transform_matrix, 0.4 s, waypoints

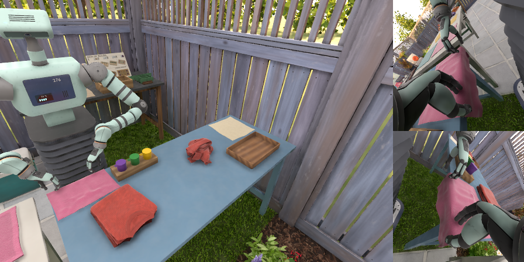R 317 -159 21, 0 0 -100, 58 82 0, 35, tips 13 15 105, 18 63 105, 3 63 105. L 304 50 20, 0 0 -100, -50 87 0, 35, tips 13 -15 104, 18 -63 105, 4 -63 105. Base. Camera 1240 -100 775, -61 59 -53, 67 74 4
right matrix: -0.817 0.577 0.003 0.317 0.577 0.817 -0.002 -0.159 -0.003 0.000 -1.000 0.021; gripper: 0.035; thumb: 0.013 0.015 0.105; index: 0.018 0.063 0.105; middle: 0.003 0.063 0.105
left matrix: -0.868 -0.497 0.000 0.304 -0.497 0.868 0.003 0.050 -0.001 0.003 -1.000 0.020; gripper: 0.035; thumb: 0.013 -0.015 0.104; index: 0.018 -0.063 0.105; middle: 0.004 -0.063 0.105
base: 0.000 0.000 0.000

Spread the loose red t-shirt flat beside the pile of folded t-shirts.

right matrix: -0.775 0.632 -0.001 0.332 0.632 0.775 0.004 -0.163 0.004 0.002 -1.000 0.096; gripper: 0.036; index: 0.018 0.064 0.106
left matrix: -0.820 -0.573 -0.001 0.323 -0.573 0.820 -0.007 0.064 0.005 -0.005 -1.000 0.095; gripper: 0.036; index: 0.018 -0.064 0.105; middle: 0.003 -0.063 0.105
